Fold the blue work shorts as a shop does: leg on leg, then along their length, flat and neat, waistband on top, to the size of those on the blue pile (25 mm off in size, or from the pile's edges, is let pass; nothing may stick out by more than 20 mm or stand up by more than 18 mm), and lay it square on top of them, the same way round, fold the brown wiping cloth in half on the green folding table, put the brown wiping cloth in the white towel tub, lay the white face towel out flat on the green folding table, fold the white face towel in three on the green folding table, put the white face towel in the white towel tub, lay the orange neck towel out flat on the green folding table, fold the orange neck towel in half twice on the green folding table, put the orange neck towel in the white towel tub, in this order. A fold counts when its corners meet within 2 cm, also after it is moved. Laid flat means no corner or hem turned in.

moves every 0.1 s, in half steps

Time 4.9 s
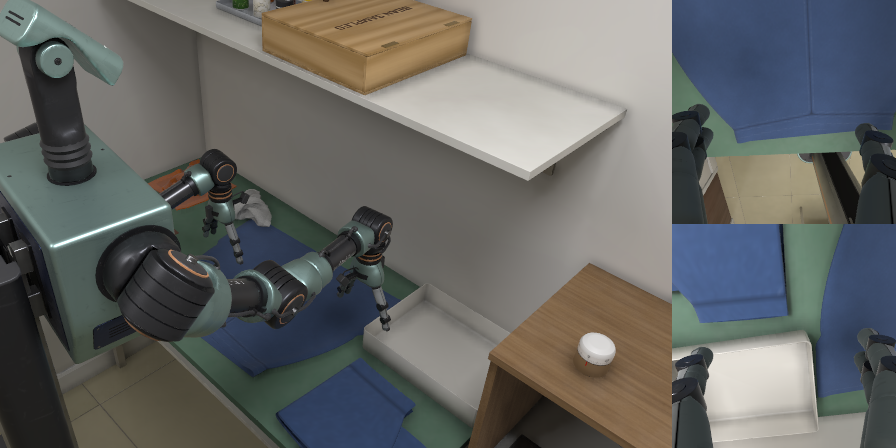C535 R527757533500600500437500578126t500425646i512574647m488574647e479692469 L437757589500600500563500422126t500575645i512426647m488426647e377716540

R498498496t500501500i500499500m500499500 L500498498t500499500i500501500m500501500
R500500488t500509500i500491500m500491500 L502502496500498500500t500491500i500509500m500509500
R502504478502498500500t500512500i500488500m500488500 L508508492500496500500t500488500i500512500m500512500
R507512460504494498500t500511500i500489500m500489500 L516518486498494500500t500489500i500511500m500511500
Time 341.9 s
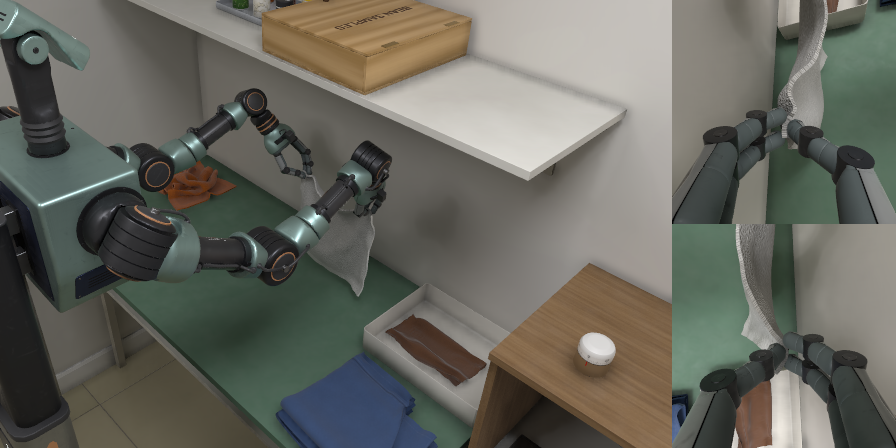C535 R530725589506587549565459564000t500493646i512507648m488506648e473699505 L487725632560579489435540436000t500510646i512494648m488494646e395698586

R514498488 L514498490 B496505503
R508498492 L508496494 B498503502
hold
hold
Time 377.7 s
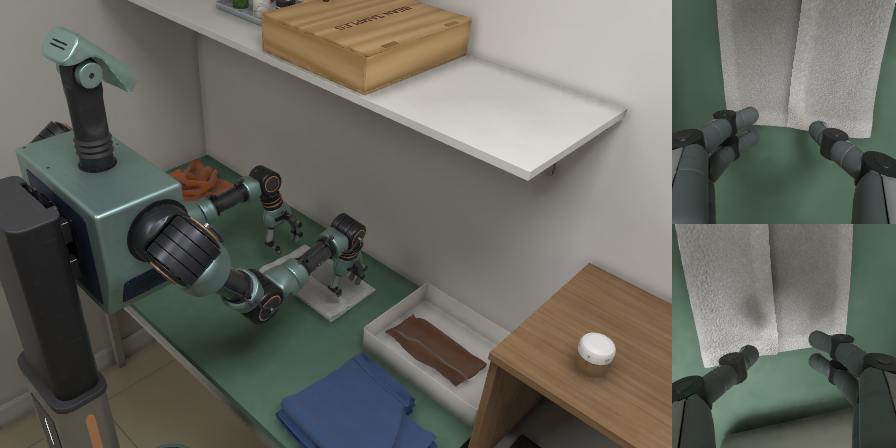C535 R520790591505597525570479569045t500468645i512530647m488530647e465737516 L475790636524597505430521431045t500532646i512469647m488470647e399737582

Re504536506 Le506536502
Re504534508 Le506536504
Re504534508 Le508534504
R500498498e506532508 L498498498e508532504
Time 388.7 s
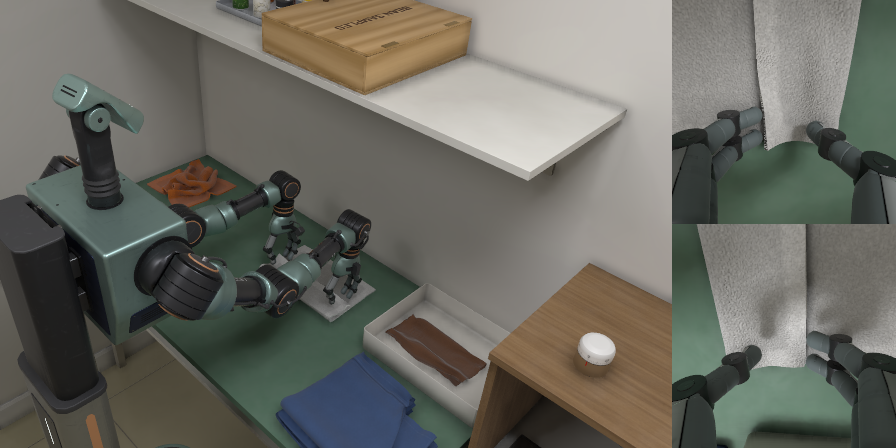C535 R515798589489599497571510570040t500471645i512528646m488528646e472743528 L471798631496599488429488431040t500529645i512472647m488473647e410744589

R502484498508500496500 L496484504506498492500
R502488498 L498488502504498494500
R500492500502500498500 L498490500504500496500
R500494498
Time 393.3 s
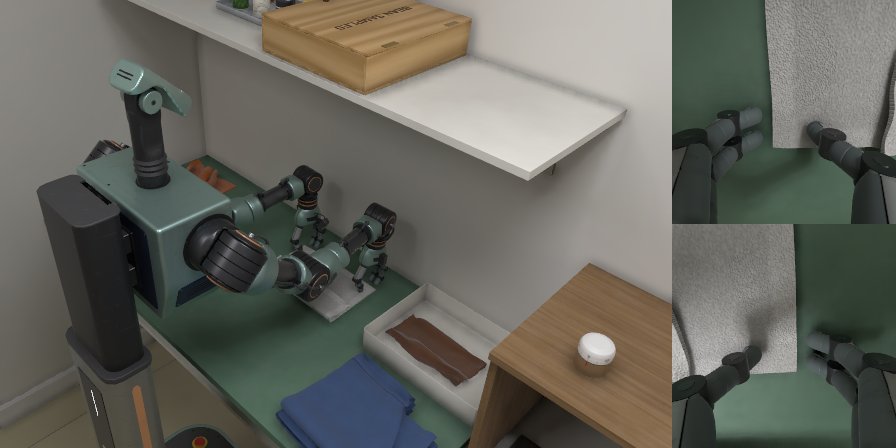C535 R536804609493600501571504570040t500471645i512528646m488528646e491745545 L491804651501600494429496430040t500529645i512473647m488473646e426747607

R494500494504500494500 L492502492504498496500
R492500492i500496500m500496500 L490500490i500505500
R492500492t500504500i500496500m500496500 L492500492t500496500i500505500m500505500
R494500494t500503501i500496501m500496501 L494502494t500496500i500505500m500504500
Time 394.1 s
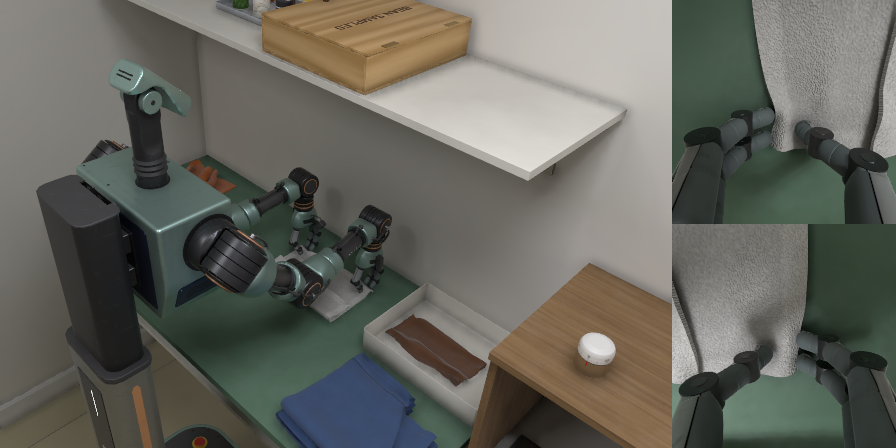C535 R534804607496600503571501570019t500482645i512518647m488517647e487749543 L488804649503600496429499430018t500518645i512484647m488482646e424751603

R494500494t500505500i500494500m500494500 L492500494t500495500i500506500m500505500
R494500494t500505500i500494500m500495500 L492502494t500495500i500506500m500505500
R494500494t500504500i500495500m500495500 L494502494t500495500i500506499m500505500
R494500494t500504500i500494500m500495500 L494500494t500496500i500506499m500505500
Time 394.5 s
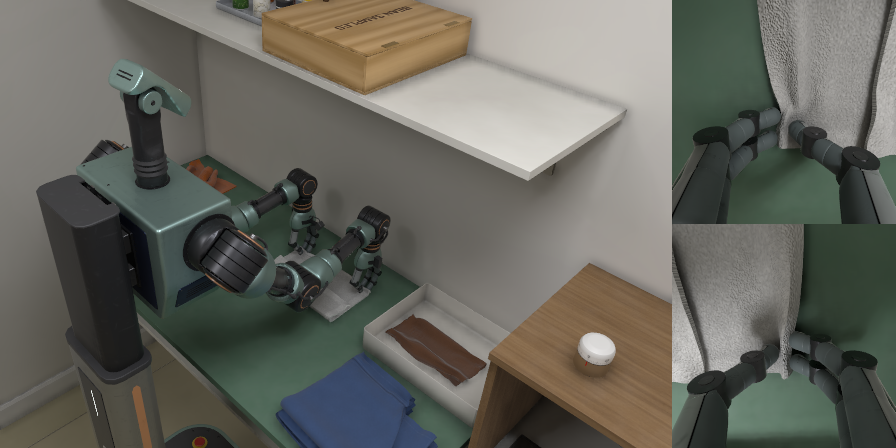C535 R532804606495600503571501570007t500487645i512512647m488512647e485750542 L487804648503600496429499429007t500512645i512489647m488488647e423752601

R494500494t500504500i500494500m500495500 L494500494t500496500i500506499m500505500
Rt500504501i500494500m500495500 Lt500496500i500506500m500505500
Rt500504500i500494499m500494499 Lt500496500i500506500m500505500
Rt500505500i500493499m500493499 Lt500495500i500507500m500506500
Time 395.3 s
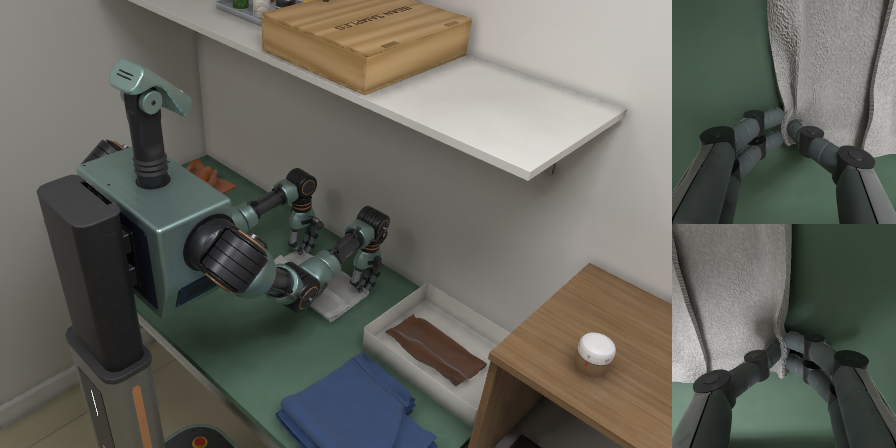C535 R532804606496600503571501570001t500490646i512508648m488508648e485751542 L487804648503600496429499429001t500511647i512492648m488493648e423753601

Rt500521490i500482492m500483492 Lt500483493i500515494m500512494
Lt500480490i500518492m500516492
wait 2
R498498496 L496498498
R496492496 L494494496500502498500
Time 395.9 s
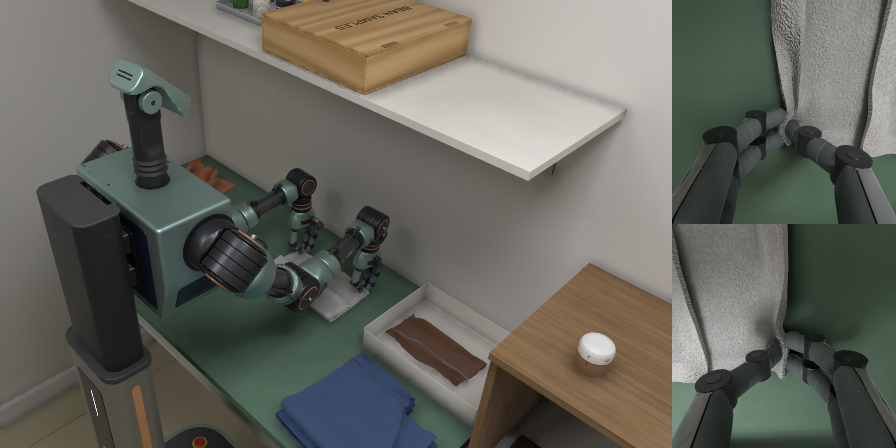C535 R532804605496600503571501570000t500490646i512508648m488507648e485751542 L487803648503600496429499429000t500509646i512494648m488494647e423753601

R494486494502500500500 L494488494
R492480492 L492480492498500498500
R492476490504500500500 L490474492498500496500
R490474488504500502500 L488474492
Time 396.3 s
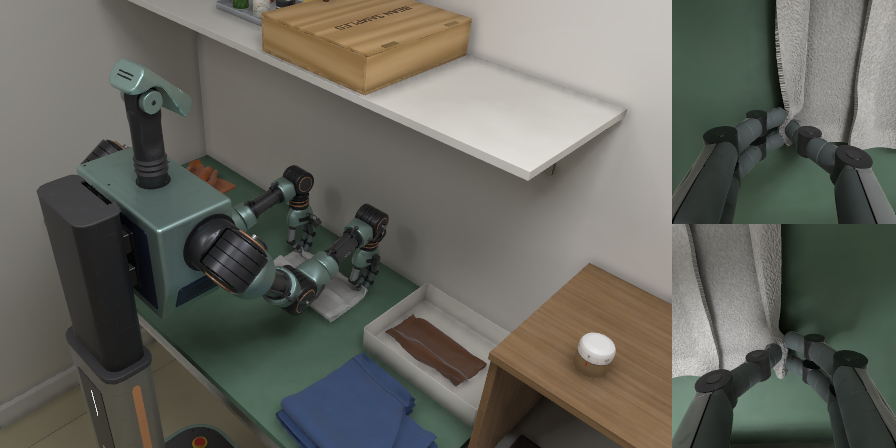C535 R531800604495600505571500570000t500490646i512508648m488507648e483753540 L486800647505600495429500430000t500509646i512494648m488494647e422755599

R488476488504500502500 L488476488498500496500
R488476486506500502500 L486476486496500494500
R486476484506500504500 L484478488496500494500
R486480484506500504500 L484480486498500494500
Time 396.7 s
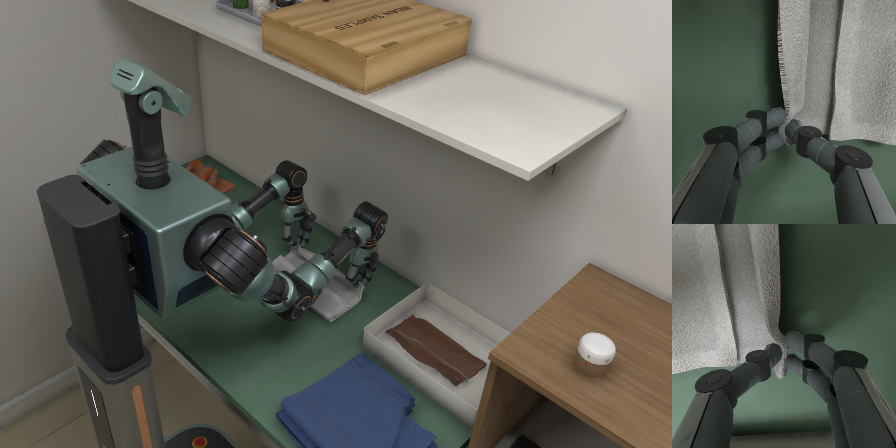C535 R528795602493599509571498570000t500490646i512508648m488507648e481756538 L483795644509599493429501430000t500509646i512494648m488494647e419757597

R486482484506500504500 L484480486498500496500
R488484484 L484484486496500496500
R490488486502500502500 L488488490
R492492492 L490492492498500498500
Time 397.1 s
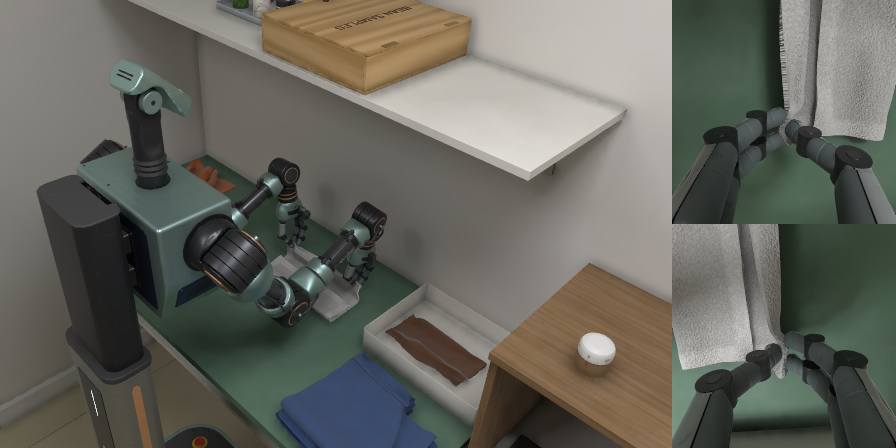C535 R526792599491599512571498570000t500490646i512508648m488507648e479758536 L480792641512599491429502430000t500509646i512494648m488494647e417759595

hold
R498498498
hold
hold
R500498500 L500498500
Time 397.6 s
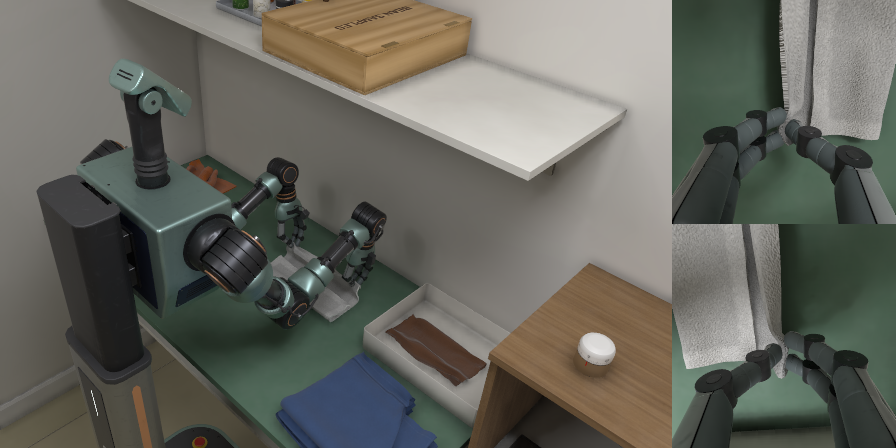C535 R525792598491599512571498570000t500490646i512508648m488507648e479758535 L480792641513599490429502430000t500509646i512494648m488494647e417759595

R502498502502500500500 L502498502 B498500500
R506498504 L506498506 B496500500
R508498506 L508498508 B493500500
R510498508 L510498508 B491500500
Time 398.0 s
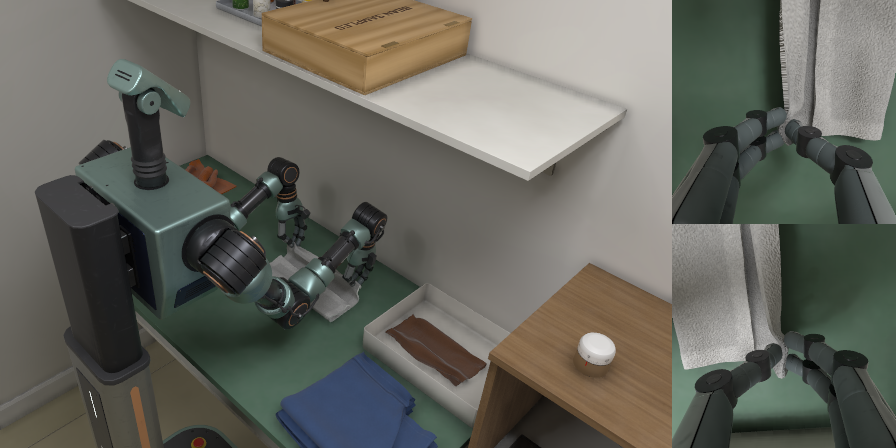C535 R526792598491599513571498570000t500490646i512508648m488507648e479757535 L480792641512599490429502430000t500509646i512494648m488494647e416758595

R512496512 L512496512 B489500500
R514496514 L514496514 B488500500
R518498518 L518498518 B487501500
R520498518 L518498518 B486501500
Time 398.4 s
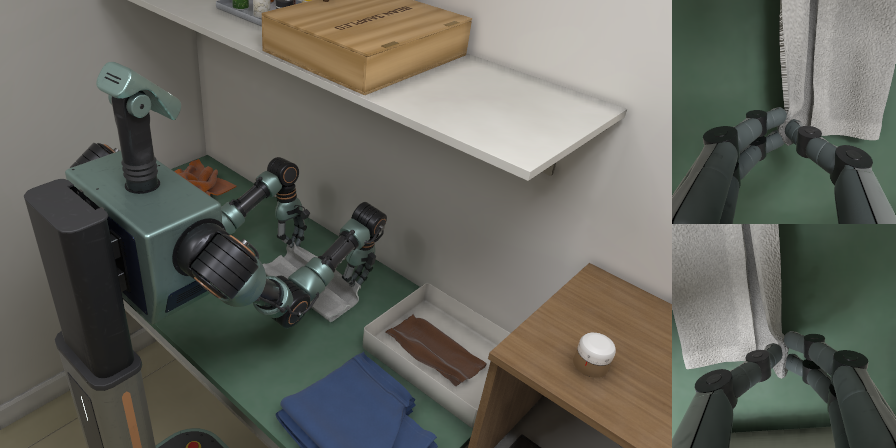C535 R525792598491599513571497570000t500490646i512508648m488507648e479754533 L480792641512599490429502430000t500509646i512494648m488494647e415756596

R522498520 L520498520 B485500500
R520498518 L520498520 B485500500
R522496518 L522496518 B485500500
R522498518 L520498518 B484501500
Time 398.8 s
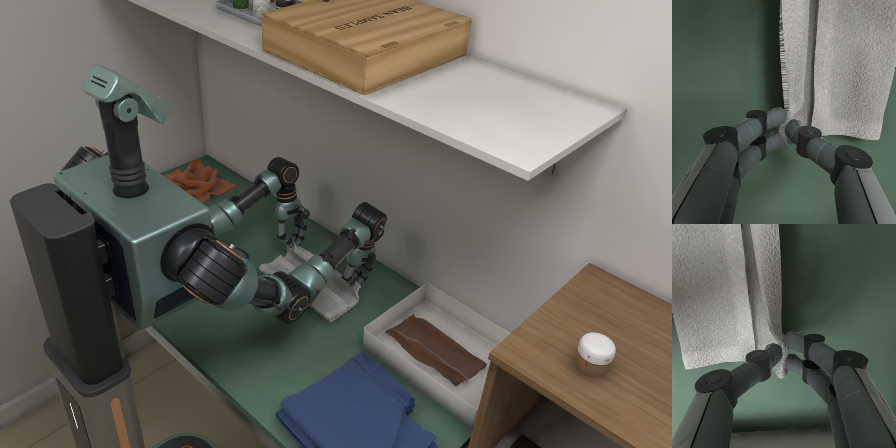C535 R526792598491599513571498570000t500490646i512508648m488507648e480750532 L480792641512599490429502430000t500509646i512494648m488494647e413751596

R518498518 L518498520 B485501500
R516498518 L516498518 B486500499
R518496518 L516498516 B487500500
R518498512 L516498514 B489500500
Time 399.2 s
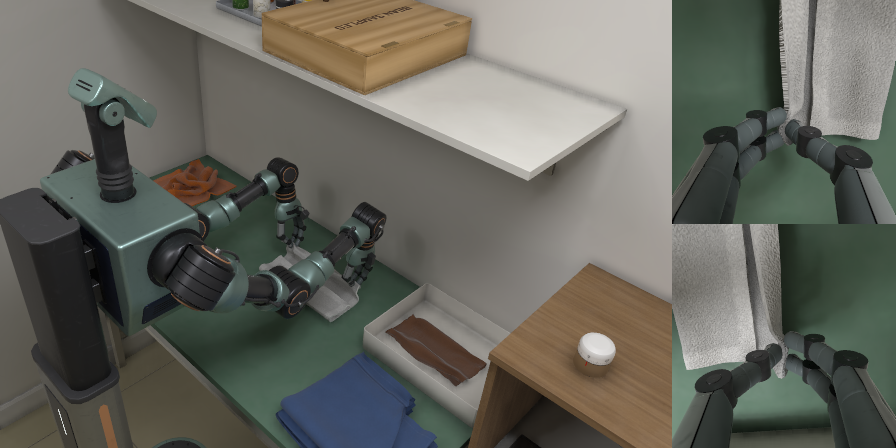C535 R525792598491599513571498570000t500490646i512508648m488507648e479744530 L479792641512599490429502430000t500509646i512494648m488494647e411746596

R514498510 L514496512 B490500500
R510498510 L510498510 B492500500
R506496506 L506498506 B494500500
R502498502 L502498504 B496500500
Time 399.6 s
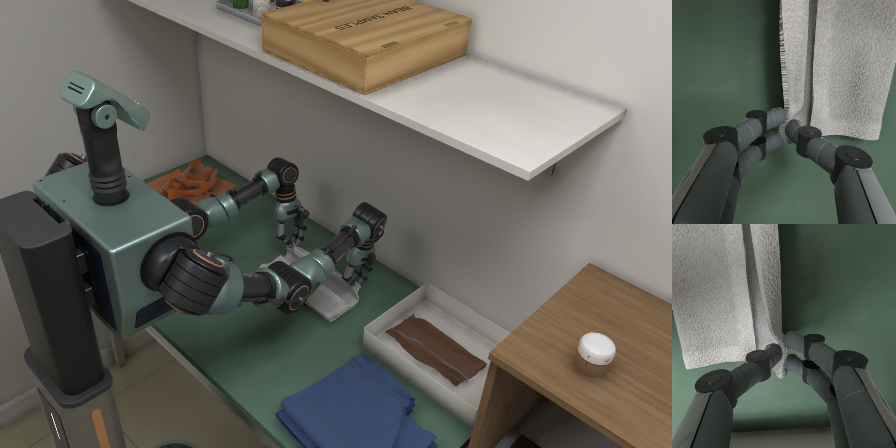C535 R525792598491599513571497570000t500490646i512508648m488507648e479740529 L480792641512599490429502430000t500509646i512494648m488494647e411743596

R502498502 L502498502
hold
hold
hold
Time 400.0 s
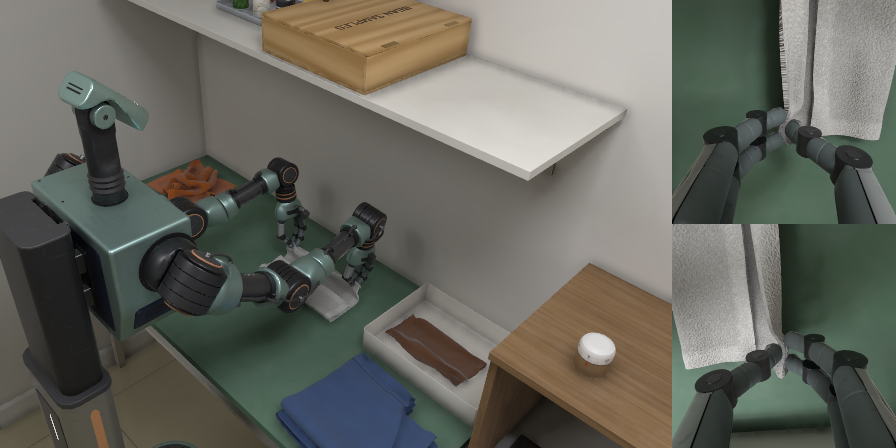C535 R525792598491599513571497570000t500490646i512508648m488507648e479740529 L480792641513599490429502430000t500509646i512494648m488494647e410742596

hold
R496492496 L496492496
R494488494 L494488494
R490484490 L490484492
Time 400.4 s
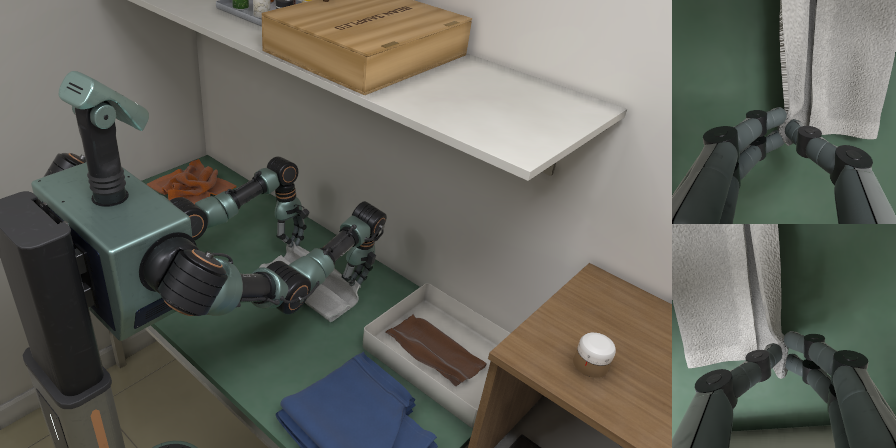C535 R525791598491599513571497570000t500490646i512508648m488507648e479741529 L479791641513599491429502430000t500509646i512494648m488494647e410743596

R488480488 L486480488
R486478486498500498500 L486478486502500502500
R484480486 L486480486
R484482484 L484482486
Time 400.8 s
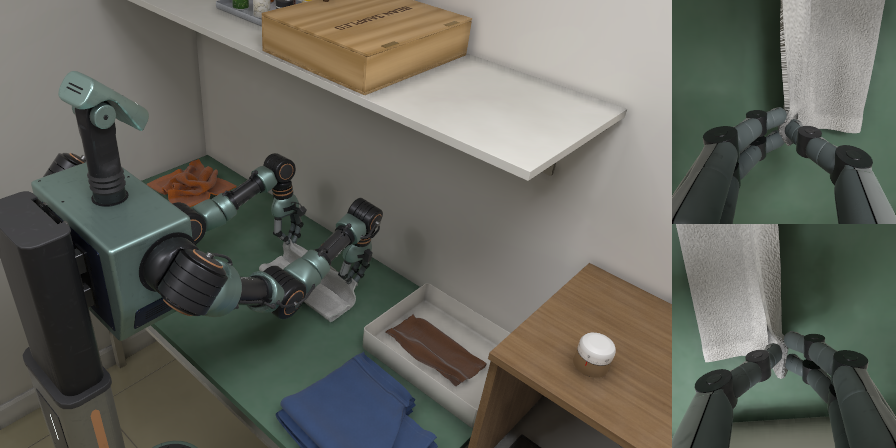C535 R522787595492599513571497570000t500490646i512508648m488507648e476744528 L477787638512599491429502430000t500509646i512494648m488494647e409745593

R484488484 L484488486
R486492486498500500500 L486492486
R484496484 L486496486502500502500
R484500484498500500500 L486500486
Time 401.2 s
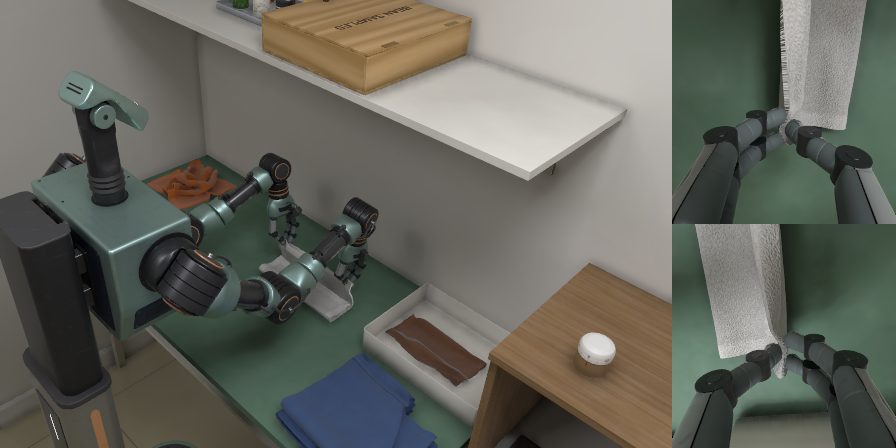C535 R519785592492599512571498570000t500490646i512508648m488507648e473747527 L474785635511599492429503430000t500509646i512494648m488494647e408748590

R486504484 L486504484500502502500
R486510484498500500500 L486510484
R486512484496500500500 L486512486498500502500
R486516486 L486516488498500504500
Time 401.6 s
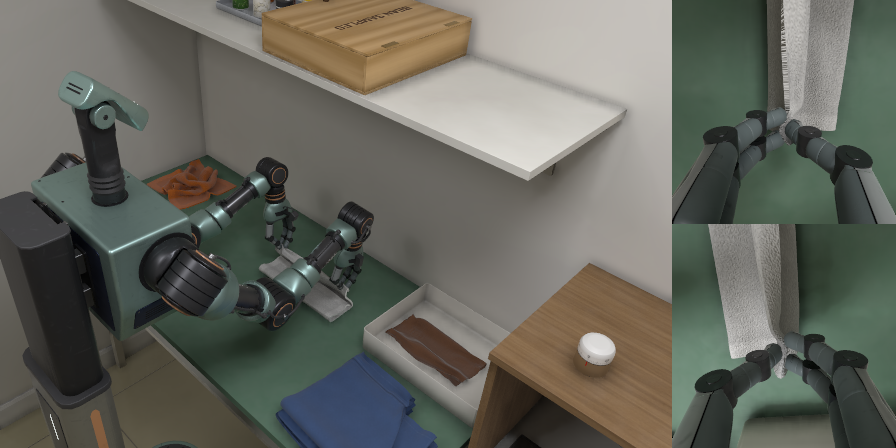C535 R516788589492599510571499570000t500490646i512508648m488507648e470750525 L471788632510599491429501430000t500509646i512494648m488494647e406751587

R488516488 L490514490
R490514490 L492514490
R492508492498500500500 L494508492
L496504496
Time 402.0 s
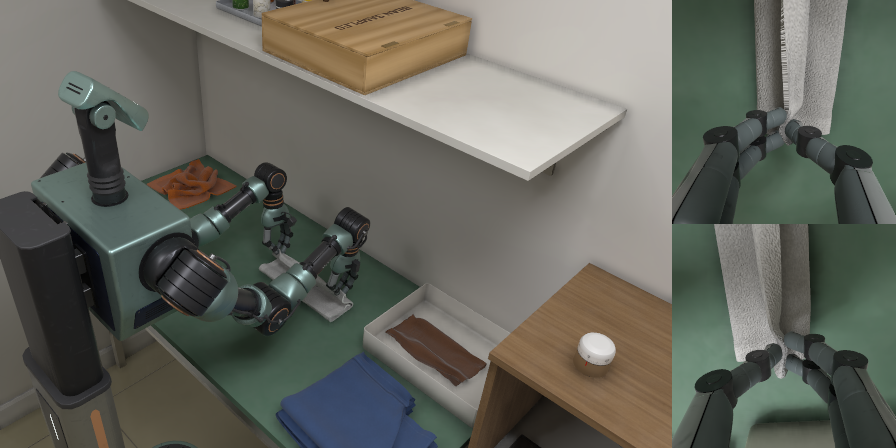C535 R515791587492599509571500570000t500490646i512508648m488507648e468752524 L470791630509599491429500430000t500509646i512494648m488494647e405753585

hold
hold
hold
R498500498 L496498498
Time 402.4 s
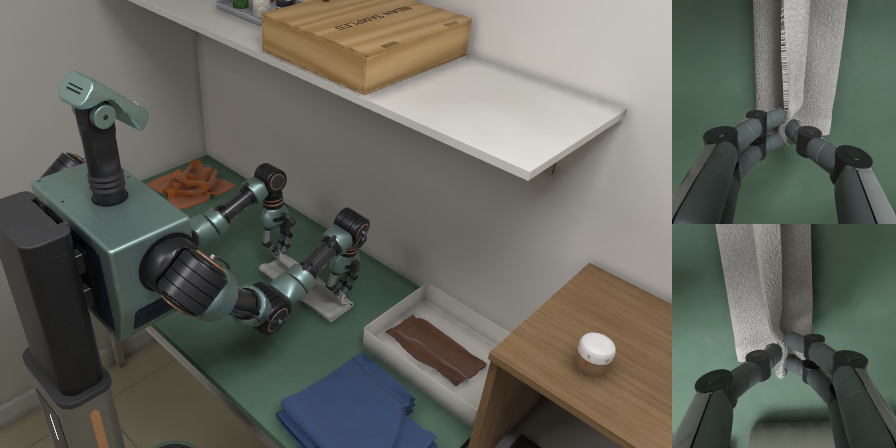C535 R514791587492599508571500570000t500490646i512508648m488507648e468752524 L470791630509599491429500430000t500509646i512494648m488494647e405753585

R496502496 L494500496
R492502492 L492502494500500502500
R490504490 L492504492
R490506490500500502500 L492506492
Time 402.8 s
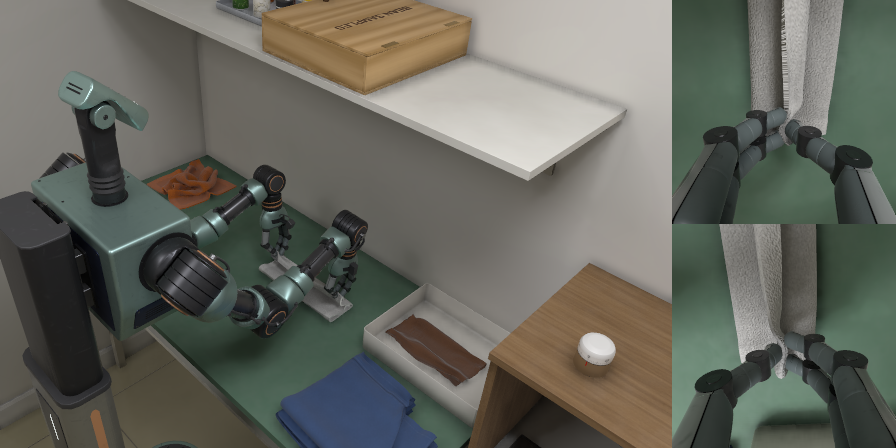C535 R513792586492599508571500570000t500490646i512508648m488507648e467753523 L468792630508599491429499430000t500509646i512494648m488494647e405754584

R490506490 L490508492
R490506488 L490506492498500500500
R490508488498500500500 L490506490498500502500
R490508490 L490508490
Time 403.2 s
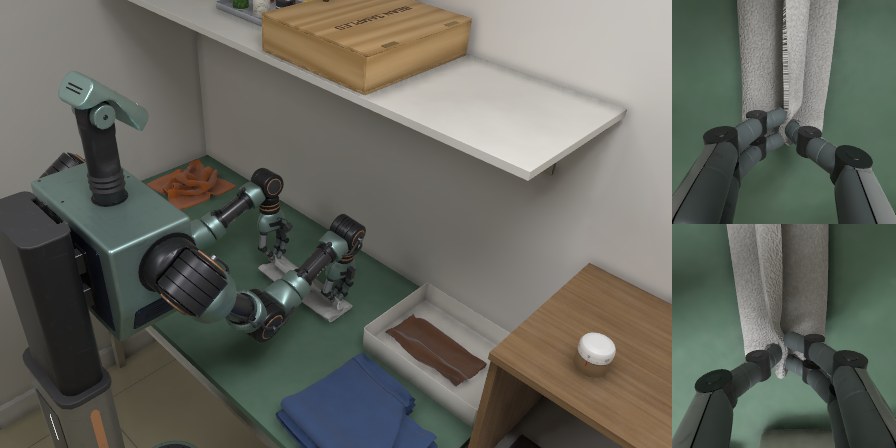C535 R511794583490599508571502570000t500490646i512508648m488507648e465755521 L466794628507599490429498430000t500509646i512494648m488494647e403755583

R490506490498500502500 L490508490
R490506488 L490506490
R490506488 L490506490498500502500
R490506490 L490506492
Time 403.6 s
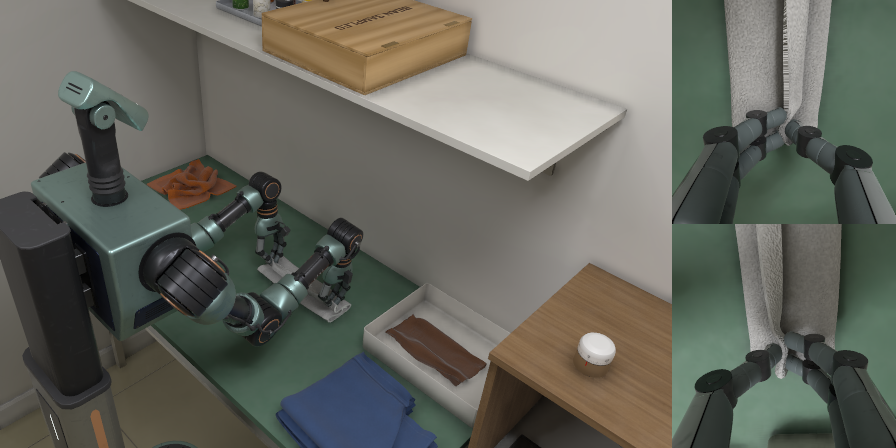C535 R509796582490599507571503570000t500490646i512508648m488507648e463757520 L465796626506599489429497430000t500509646i512494648m488494647e402757581

R490506490 L492506494
R492504492498500500500 L494504494
R496502494 L496500494
R498500496 L496500496
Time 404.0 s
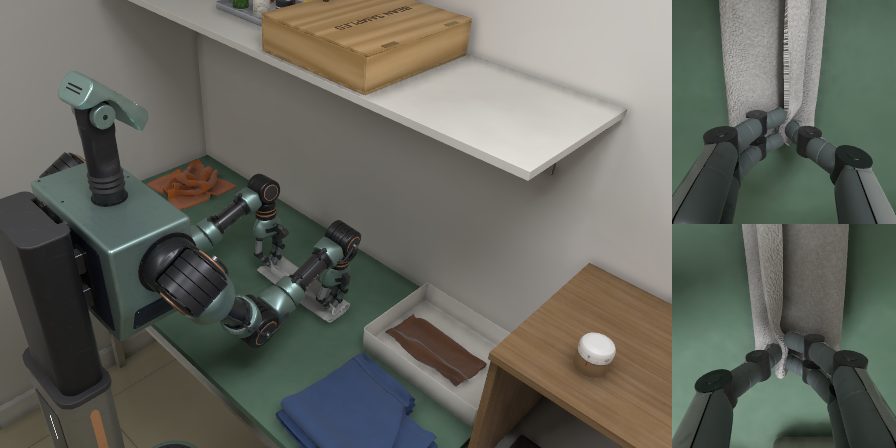C535 R508797580489599506571503570000t500490646i512508648m488507648e462758519 L464797625506599489429497430000t500509646i512494648m488494647e401758580

hold
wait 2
R500498500 L500498500
L502498502
R502498502 L502496504
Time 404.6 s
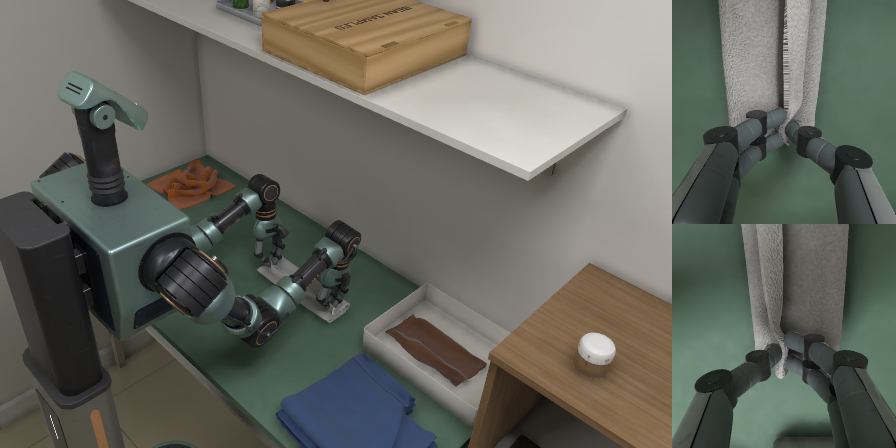C535 R508797580489599506571503570000t500490646i512508648m488507648e462758519 L464797625506599489429497430000t500509646i512494648m488494647e402758580

R504498504 L502496506
R506498504 L504498506
R506498504 L506498506
R506496506 L506498506
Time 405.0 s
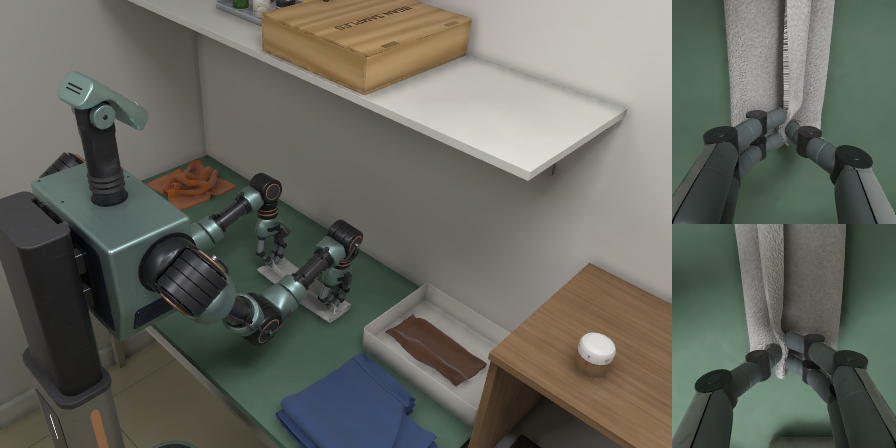C535 R509797581489599506571503570000t500490646i512508648m488507648e464757520 L465797626506599489429497430000t500509646i512494648m488494647e402756582

R504496504 L504498506
R502498502
L500498502
R500498500
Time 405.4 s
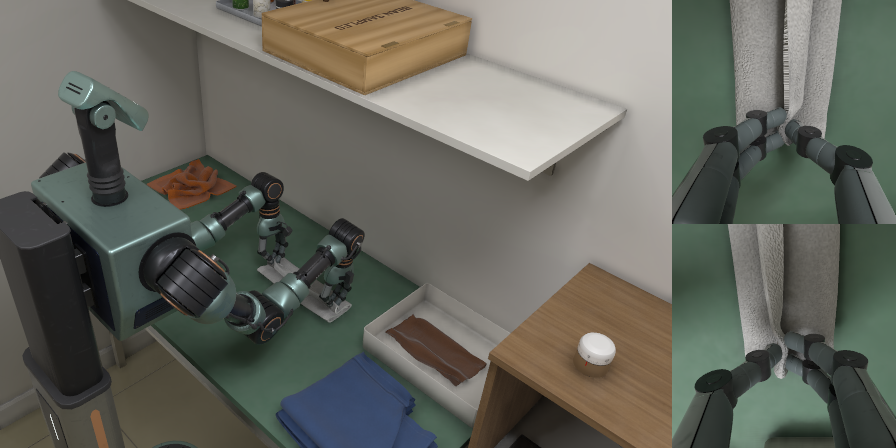C535 R510797582489599506571503570000t500490646i512508648m488507648e464756521 L466797627506599489429497430000t500509646i512494648m488494647e403756583

hold
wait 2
R498496498t500516492i500486493m500488494 L498496498t500485492i500512494m500511495
R498494496502500500500t500501497i500501497m500502498 L496494498t500500497i500497497m500496498
R498494496t500483499i500517499m500519499 L496494496t500517499i500480499m500480500
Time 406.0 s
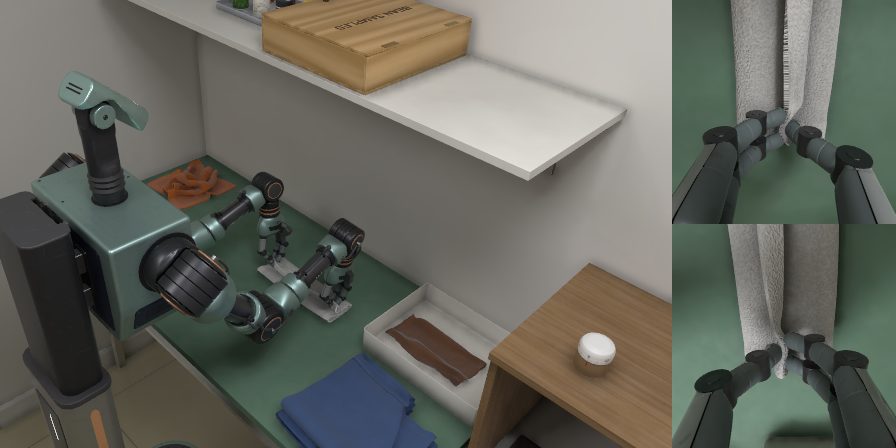C535 R510797582489599507571503570001t500490646i512509648m488508647e464756520 L466797627506599489429497430000t500509646i512494647m488494647e403756583

R496494496t500477500i500523499m500523499 L496494496t500523500i500477499m500476500
Rt500477501i500522500m500523500 L498494496t500522501i500476501m500477501
R496496498t500488500i500512500m500512500 L498494498500500498500t500512500i500487500m500488500
R496494498t500496500 L498494498t500504500
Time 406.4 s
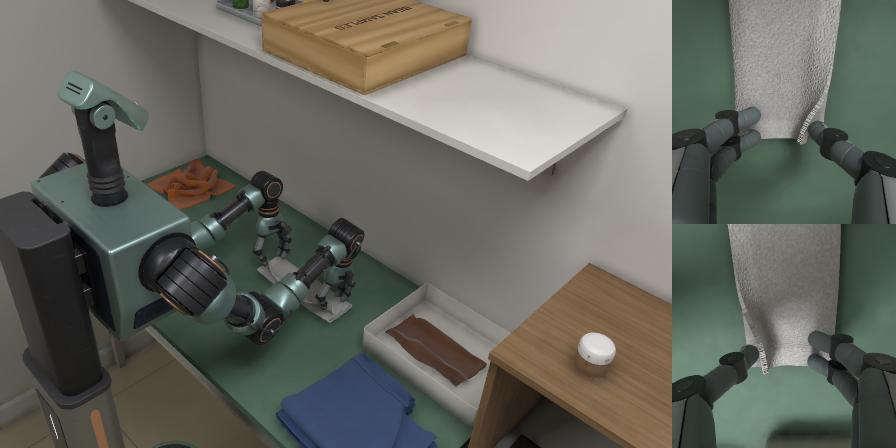C535 R510796582489599507571503570047t500467646i512531647m488531647e464756520 L466796627507599489429497430046t500532645i512469647m488470647e403756582

R496494498i500501500 L496496496502500500500i500499500
R498494496502500498500t500501500 L496496496
R498494496 L498494496
L498494496500500498500
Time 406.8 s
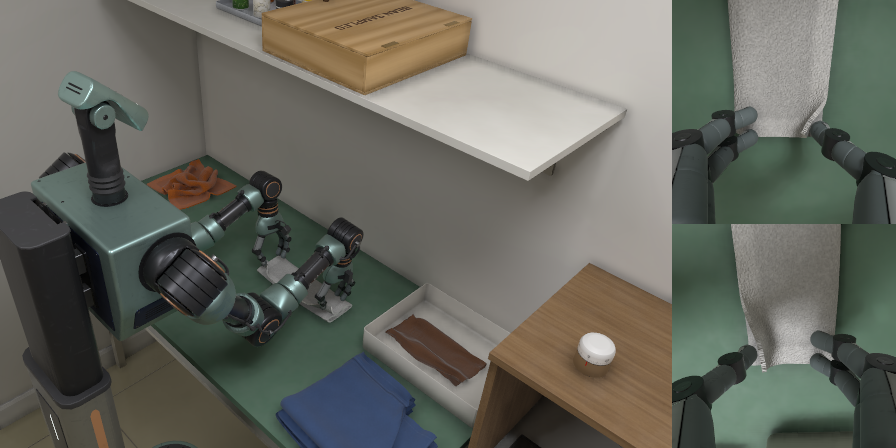C535 R510795582490599508571502570048t500467646i512532647m488532647e463757520 L465795627507599490429498430048t500533645i512468647m488468647e403756582

R496494498 L496494498
R496492496 L496494498
R498490496 L498490498
R498488496502500500500 L498486496500500498500
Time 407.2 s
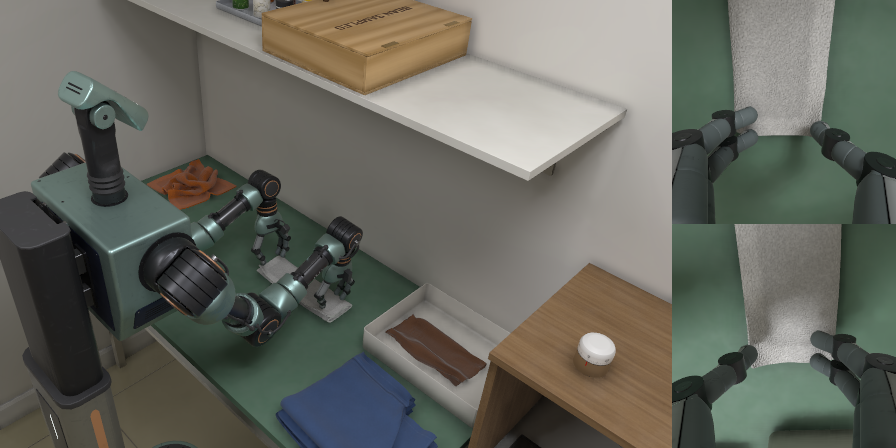C535 R509794581490599508571502570047t500467646i512532647m488532647e463757520 L465794626507599490429498430048t500533645i512468647m488468647e402757581

R498484496504500500500 L496482496500500496500
R496480494504500500500 L494480496500500496500
R496478494504500500500 L494478496500500496500
R496480496504500500500 L496480496500500496500
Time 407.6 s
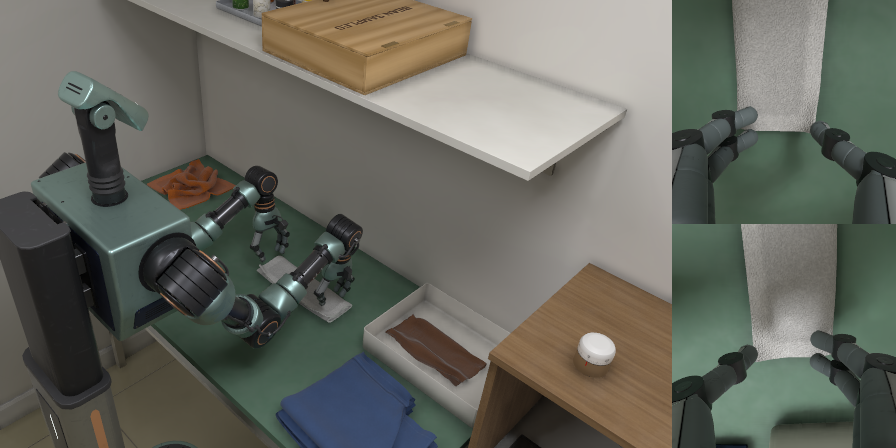C535 R509791581490599510571500570047t500467646i512532647m488532647e463758519 L464791626510599490429500430048t500533645i512468647m488468647e402757581

R498482496 L496482496
R498486496502500500500 L498486498500500498500
R498490496 L498490498
R498494498
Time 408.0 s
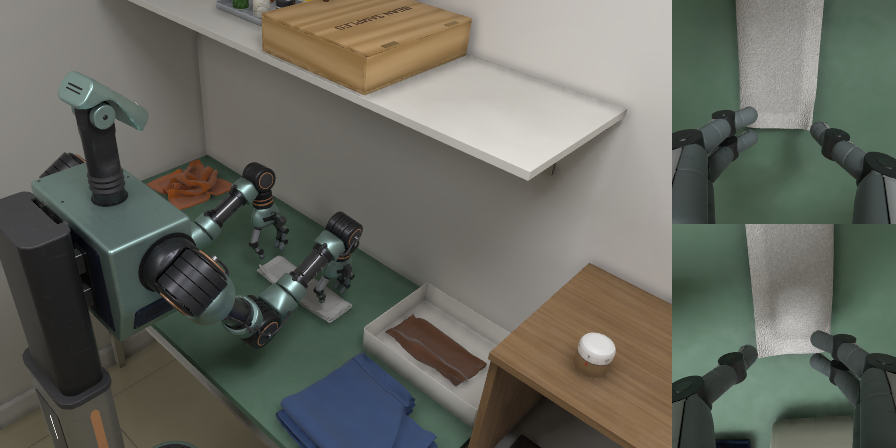C535 R509788580490599512571499570047t500467646i512532647m488532647e463758519 L464788626512599490429502430048t500533645i512468647m488468647e402757581

hold
hold
hold
R500498500 L502498500 B499500500
R504498504 L504498504 B496500500
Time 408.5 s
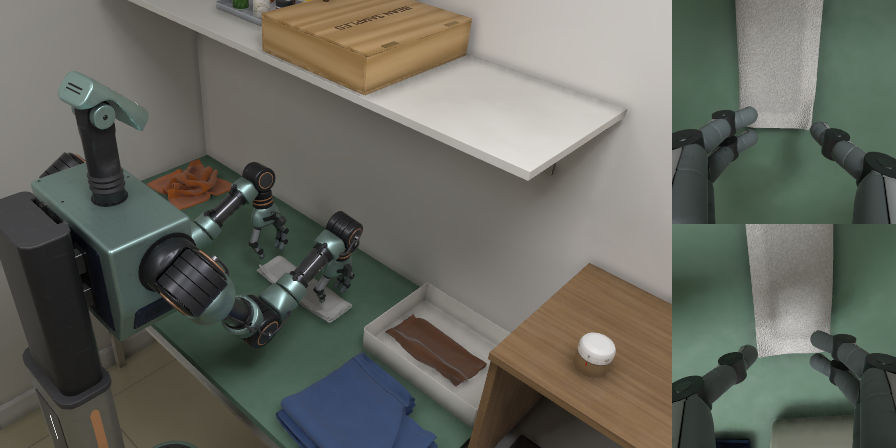C535 R509788580490599512571499570047t500467646i512532647m488532647e463758519 L464788626512599490429501430048t500533645i512468647m488468647e402757581

R508496508 L508496508 B493500500
R510496510 L510496510 B491500500
R512496512 L512496514 B490500499
R516498516 L514498518 B488500499
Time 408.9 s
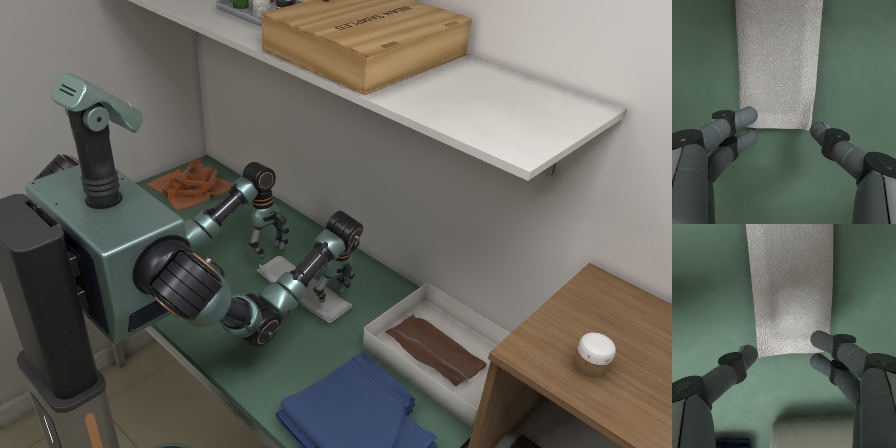C535 R509787580490599512571499570047t500467646i512532647m488532647e463756518 L464787625512599490429501430048t500533645i512468647m488468647e401755581

R520498520 L518498520 B486500500
R520498520 L520498518 B485500500
R518498518 L518496518 B485500499
R518498518 L518498518 B485500499
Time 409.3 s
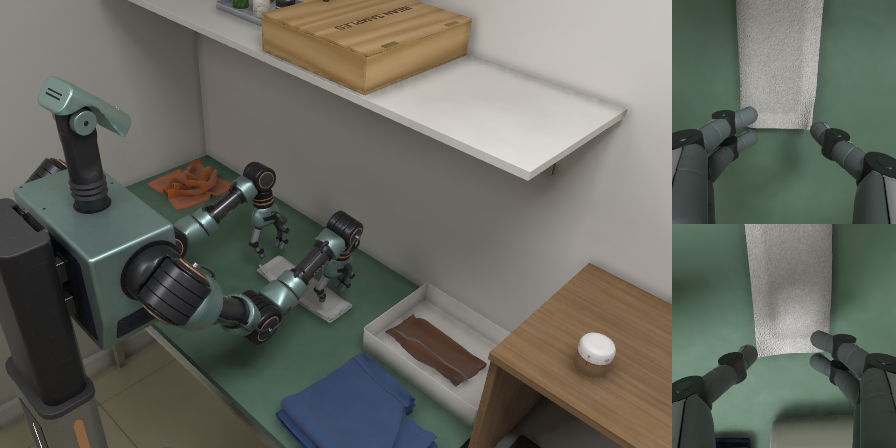C535 R509787580490599512572499570047t500467646i512532647m488532647e463751516 L464787626512599490429501430048t500533645i512468647m488468647e399751581

R520498520 L518500520 B486500500
R518498520 L518498520 B487500500
R516498518 L516498518 B488501500
R512498512 L512498512 B489501500
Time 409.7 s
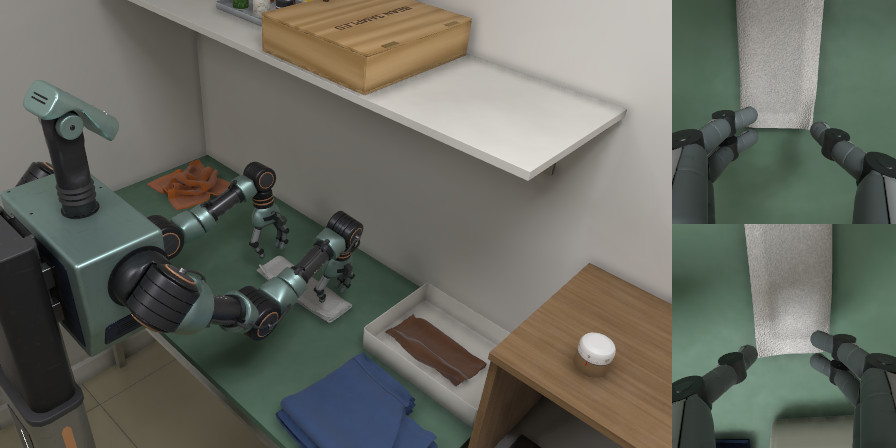C535 R509788580490599512572499570047t500467646i512532647m488532647e463747515 L464788626512599490428501430048t500533645i512468647m488468647e397747582

R510496510 L510498510 B491500499
R506496506 L506496506 B494500499
R506498502 B496500500
L502500502
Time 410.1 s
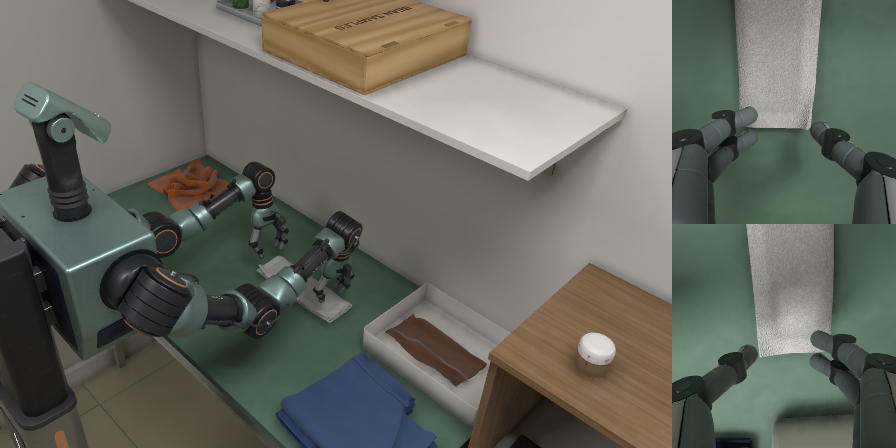C535 R508787580490599512572499570047t500467646i512532647m488532647e463744514 L464787625512599490428501430048t500533645i512468647m488468647e396745581

hold
R498498500
hold
hold
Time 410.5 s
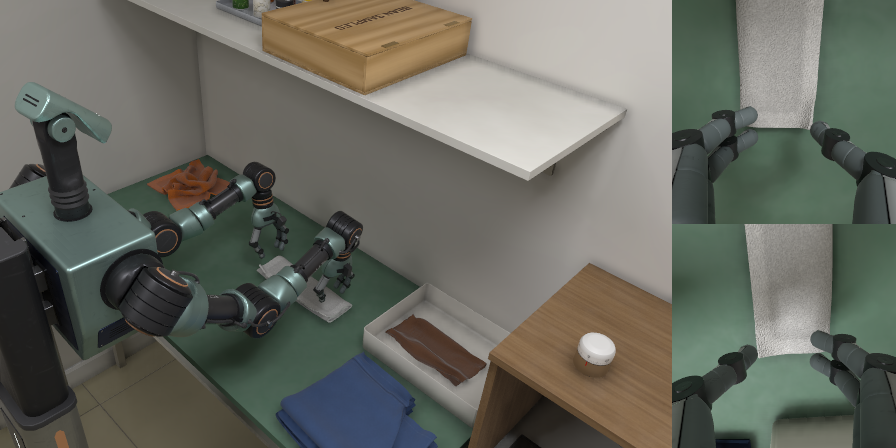C535 R509788580490599512572499570047t500467646i512532647m488532647e463744514 L464788626512599490428501430048t500533645i512468647m488468647e396744582

R498498498
R498502498 L498502498
R500506496498500498500 L498506500502500502500
R502512496496500496500 L498512500504500504500
